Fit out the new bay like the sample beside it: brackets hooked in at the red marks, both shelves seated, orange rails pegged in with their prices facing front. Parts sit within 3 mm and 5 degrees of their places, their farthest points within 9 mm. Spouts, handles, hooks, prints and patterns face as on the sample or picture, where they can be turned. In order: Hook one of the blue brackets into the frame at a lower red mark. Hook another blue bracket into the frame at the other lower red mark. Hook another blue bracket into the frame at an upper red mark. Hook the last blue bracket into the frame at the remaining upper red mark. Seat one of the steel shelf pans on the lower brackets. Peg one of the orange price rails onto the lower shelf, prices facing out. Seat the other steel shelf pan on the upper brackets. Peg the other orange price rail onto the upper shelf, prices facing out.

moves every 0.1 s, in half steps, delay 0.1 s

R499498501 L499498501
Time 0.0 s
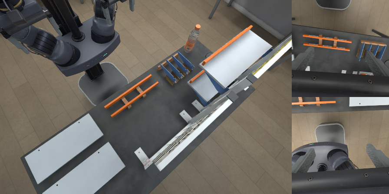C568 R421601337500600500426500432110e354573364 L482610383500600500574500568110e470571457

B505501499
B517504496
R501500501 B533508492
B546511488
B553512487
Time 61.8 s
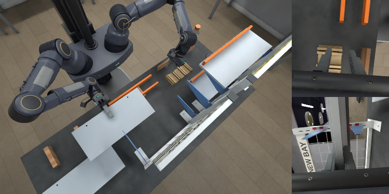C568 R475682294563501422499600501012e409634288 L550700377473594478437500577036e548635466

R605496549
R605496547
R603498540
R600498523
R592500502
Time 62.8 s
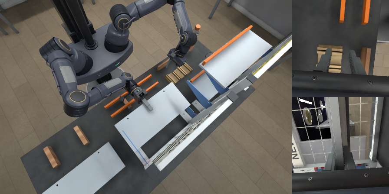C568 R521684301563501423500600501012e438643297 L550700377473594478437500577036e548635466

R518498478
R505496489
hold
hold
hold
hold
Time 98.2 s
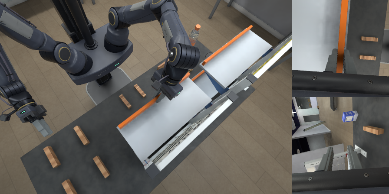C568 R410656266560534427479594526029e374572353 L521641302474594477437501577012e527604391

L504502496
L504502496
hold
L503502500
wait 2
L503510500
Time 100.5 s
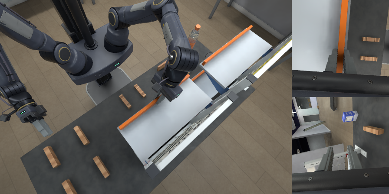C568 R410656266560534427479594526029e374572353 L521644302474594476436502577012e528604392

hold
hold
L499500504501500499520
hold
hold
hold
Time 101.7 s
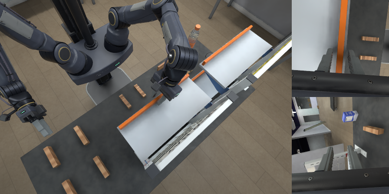C568 R410656266560534427479594526029e374572353 L521642302474594477436501577032e527603392

L487434534e484468520
L471450569e500454566
L462474599e516452603
L463488609e522462614
L472496611e524478611
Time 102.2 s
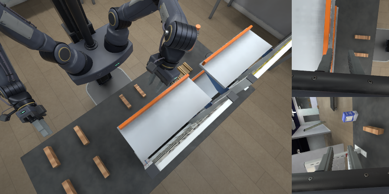C568 R410656266560534427479594526029e374572354 L515631317475594477436502577032e527593409

L485502612e520486613
L495506613e517496610
L502508617e517506613
L503508613e517516604
L504508600e518524591
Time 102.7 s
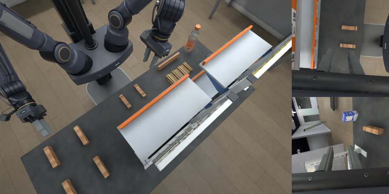C568 R410656266560534428479594526029e374572353 L512632342475594477436502577032e531591433

L502506579e512524569
L502504554
L499500530
L499498513
hold
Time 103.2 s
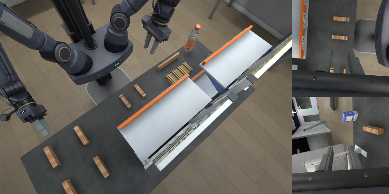C568 R410656266560534427478594526029e374572354 L513633360475594477436502577032e532595450

hold
hold
L500500503
hold
hold
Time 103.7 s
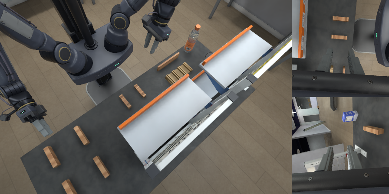C568 R410656266560534427479594526029e374572354 L513633360474594477436501577032e532595450

hold
hold
hold
L499498501
hold
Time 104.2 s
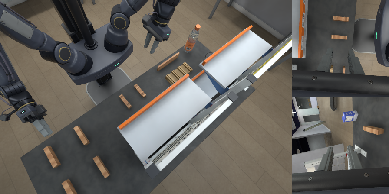C568 R410656266560534427479594526029e374572354 L513633360474594477436501577032e532595450

hold
hold
hold
hold
hold
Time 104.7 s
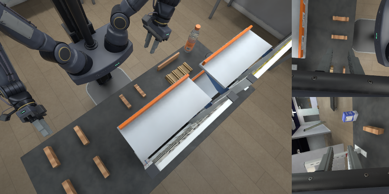C568 R410656266560534427479594526029e374572354 L513633360474594477436501577032e532595450

done
